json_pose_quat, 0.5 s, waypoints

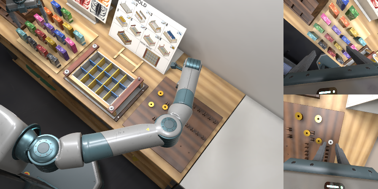R 684 -533 67, 0 0 -100, 98 -20 0, 38. L 599 306 223, 0 0 -100, 64 -76 0, 128. Camera 45 -619 1379, 36 19 -91, 47 -88 0
{"right": {"position": [0.684, -0.533, 0.067], "rotation": [0.000, 0.775, 0.631, 0.000], "gripper": 0.038}, "left": {"position": [0.599, 0.306, 0.223], "rotation": [0.001, 0.939, 0.343, -0.003], "gripper": 0.128}}

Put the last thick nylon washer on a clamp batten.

{"right": {"position": [0.684, -0.533, 0.022], "rotation": [0.000, 0.775, 0.631, 0.001]}}
